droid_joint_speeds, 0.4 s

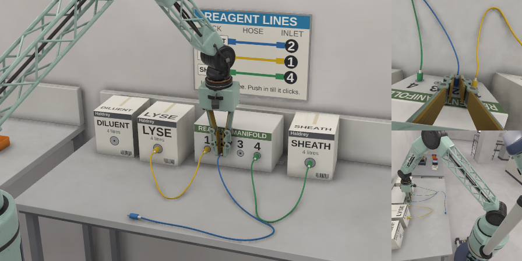R joints -10 48 93 4 35 -35, 881 165 979, 6 5 -100, -67 74 0, 15. Torso joints 219. Base. Camera -119 -1606 1909, 42 82 -39, 89 -46 -2

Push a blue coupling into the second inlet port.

[0.00, 0.00, 0.00, -0.01, 0.00, 0.01, 0.83, 0.000, 0.000, 0.000, 0.000]
